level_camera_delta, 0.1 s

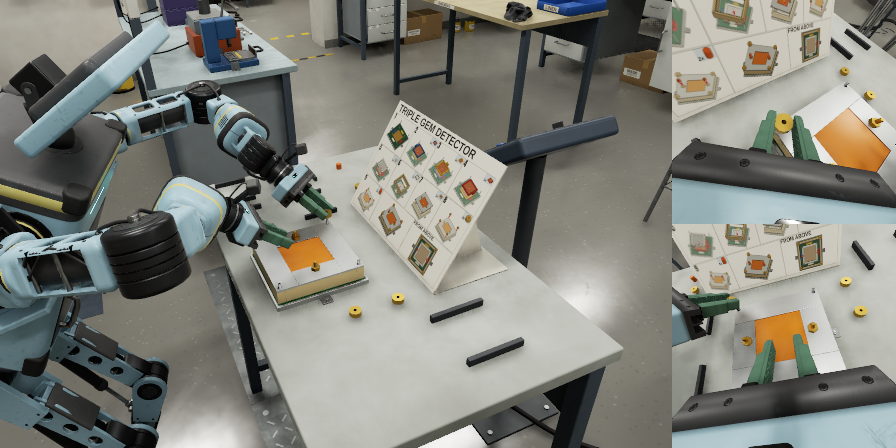R -144 636 936, 71 64 30, 39 0 -92, 26. L -61 665 1086, 74 60 -30, -38 0 -93, 23. Base. Camera 749, -3 54 84, 100 5 0

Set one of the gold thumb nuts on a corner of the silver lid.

R500500500 L501504500500501500478
